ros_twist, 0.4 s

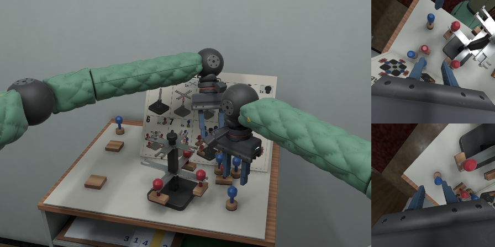R 755 -182 129, -1 0 -100, 34 94 0, 43. L 899 -70 152, -39 -20 -90, -46 89 0, 43. Camera -49 -377 726, 81 33 -48, 37 -93 -1

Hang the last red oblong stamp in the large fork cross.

right_twist: {linear: {x: 0.000, y: -0.002, z: 0.000}, angular: {x: 0.00, y: 0.00, z: 0.00}}
right_gripper: {position: 0.043}
left_twist: {linear: {x: -0.024, y: -0.098, z: -0.101}, angular: {x: 0.05, y: -0.14, z: -0.48}}
left_gripper: {position: 0.043}
